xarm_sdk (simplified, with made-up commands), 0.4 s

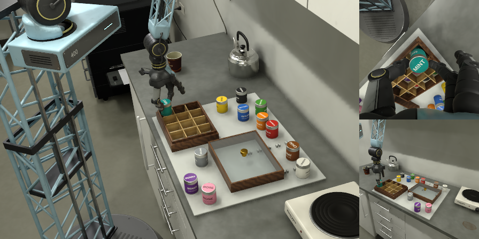R 224 383 112, 0 5 -100, 9 99 5, 44, tips 0 -35 176, 30 95 176, 0 32 178, -30 100 175. Base. Camera 1079 -1110 1204, -39 72 -57, 91 41 -10
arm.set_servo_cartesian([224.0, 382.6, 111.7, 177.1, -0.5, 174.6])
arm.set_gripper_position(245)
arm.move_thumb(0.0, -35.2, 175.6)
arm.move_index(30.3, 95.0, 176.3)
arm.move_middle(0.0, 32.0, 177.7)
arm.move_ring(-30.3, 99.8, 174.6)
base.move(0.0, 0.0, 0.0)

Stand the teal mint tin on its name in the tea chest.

arm.set_servo_cartesian([222.9, 382.5, 85.1, 176.9, -0.5, 174.6])
arm.set_gripper_position(164)
arm.move_thumb(0.0, -20.3, 171.9)
arm.move_index(30.3, 94.9, 176.4)
arm.move_middle(0.0, 9.0, 170.7)
arm.move_ring(-30.3, 99.4, 174.8)
